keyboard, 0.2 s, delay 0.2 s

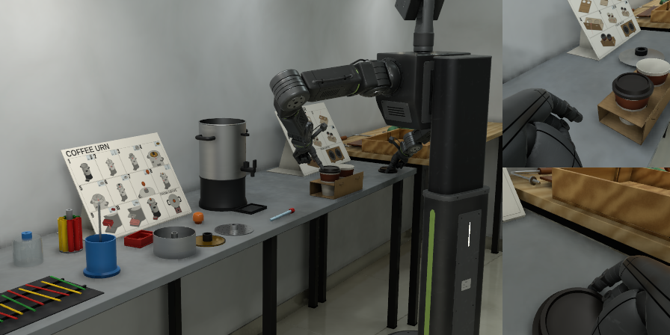R 595 631 3032, -52 84 17, 31 0 95, 54, tips 13 -6 104, 13 84 105, 5 37 55, -8 33 50, -18 33 45. L 220 487 2427, 50 84 21, 38 0 -92, 61, tips 13 11 103, 13 -90 104, 5 -36 62, -9 -34 56, -18 -32 50. Base. Camera 641, 0 20 98, 100 0 0

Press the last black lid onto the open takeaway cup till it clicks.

R> a11 r16 s22 q4 x15 middle 0 1 -1 ring 0 1 -1 little 0 1 -1 L> x1
